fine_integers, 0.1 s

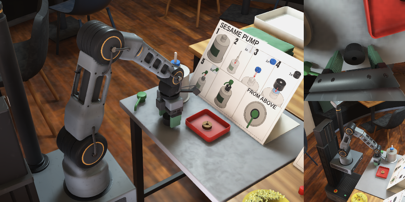R 419 74 23, 1 0 -100, -4 -100 0, 68. Base. Camera -174 -798 885, 41 69 -60, 86 -52 -1
41880,7374,2307,31393,-562,144,6794,0,0,0

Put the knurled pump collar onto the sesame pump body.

41867,7375,2006,31395,-562,160,6794,1,0,-2
